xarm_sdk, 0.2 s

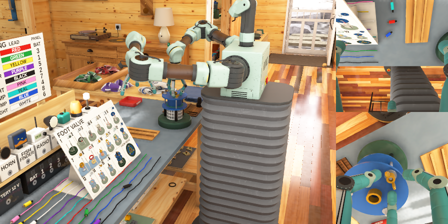R 426 -155 982, 0 0 -100, 82 58 0, 42, tips 0 -29 147, 25 14 146, -25 14 147. L 512 136 1083, 0 0 -100, 48 -88 0, 142, tips 0 88 144, 76 -44 143, -76 -44 143. Base. Camera -229 1597 1601, 35 -86 -36, -93 -37 -1
right.set_servo_cartesian([426.4, -154.8, 982.4, -180.0, -0.1, 125.4])
right.set_gripper_position(249)
right.move_thumb(0.0, -29.0, 146.8)
right.move_index(25.0, 14.4, 146.4)
right.move_middle(-24.7, 14.4, 146.5)
left.set_servo_cartesian([512.4, 136.1, 1083.3, -179.8, 0.1, 28.9])
left.set_gripper_position(850)
left.move_thumb(0.0, 88.1, 143.6)
left.move_index(76.1, -44.0, 143.4)
left.move_middle(-76.1, -44.1, 143.3)
base.move(0.0, 0.0, 0.0)

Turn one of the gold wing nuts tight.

right.set_servo_cartesian([429.9, -153.2, 983.2, -179.9, -0.1, 120.9])
right.set_gripper_position(190)
right.move_thumb(0.0, -23.0, 144.7)
right.move_index(18.0, 10.4, 144.4)
right.move_middle(-17.7, 10.4, 144.5)
left.set_servo_cartesian([512.4, 136.1, 1083.3, -179.7, 0.1, 28.9])
left.move_index(76.0, -43.6, 143.4)
left.move_middle(-76.0, -44.1, 143.4)
base.move(0.0, 0.1, 0.0)
